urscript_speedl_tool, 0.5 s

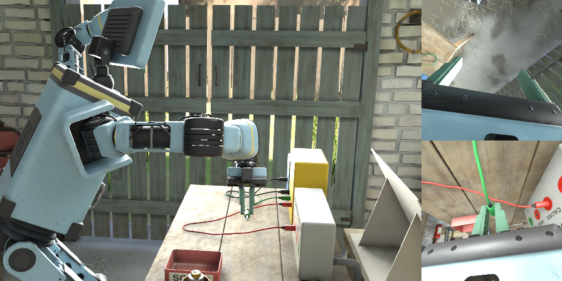R 109 499 1266, -1 85 -53, 100 -1 -3, 13. L -288 156 1906, 0 100 0, -40 0 92, 110. Base. Camera 588, 0 23 97, 100 -1 0

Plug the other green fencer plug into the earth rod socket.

speedl(in_tool([-0.131, 0.014, 0.036, -0.61, 0.00, -0.96]), a=5) # right
rq_move(255) # right
speedl(in_tool([0.000, 0.000, 0.000, 0.00, 0.00, 0.00]), a=5) # left
rq_move(0) # left
set_base([0.000, 0.000, 0.000])
